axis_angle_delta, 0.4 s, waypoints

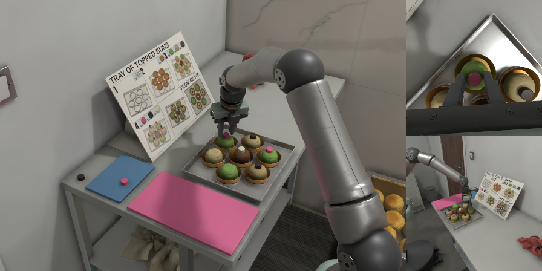R 602 -312 67, 18 -11 -98, -52 -86 0, 30. Base. Camera -30 603 863, 50 -63 -59, -78 -62 0

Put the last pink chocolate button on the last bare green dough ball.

position: 2.5 6.6 2.1
base: 0.0 0.0 0.0
